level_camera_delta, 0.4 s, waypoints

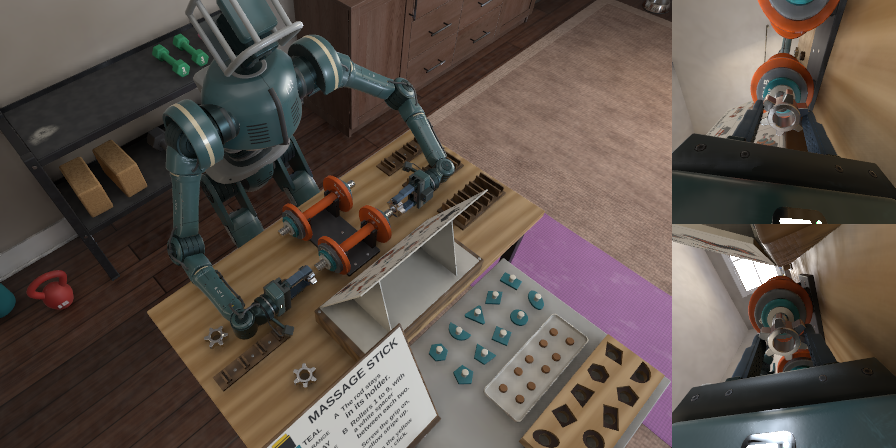R -112 1141 697, 73 2 68, -8 100 6, 52. L 151 1140 937, -74 0 -68, 6 100 -6, 52. Base. Camera 1216, -2 79 61, 100 3 0

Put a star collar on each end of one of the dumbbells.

R502498501500500499490 L498498498500500500490 B500500500
